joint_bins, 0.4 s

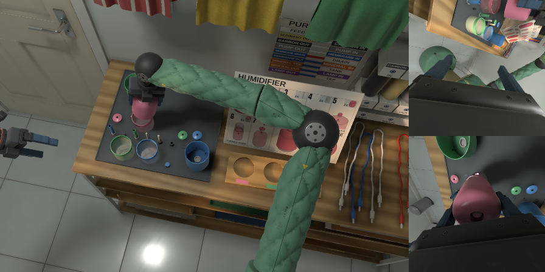R joints 122 25 -110 94 -57 73 -119, 778 34 186, 0 20 -98, 0 -98 -20, 84. L joints 78 74 -50 116 -47 81 -132, 605 329 249, 0 -74 -67, 0 -67 74, 104. Torso joints 452. Base. Camera 147 -117 1330, 39 -3 -92, -8 -100 0

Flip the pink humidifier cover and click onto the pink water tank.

129 110 116 113 121 147 127 171 126 136 127 123 111 154 117 240 129 128 128 128
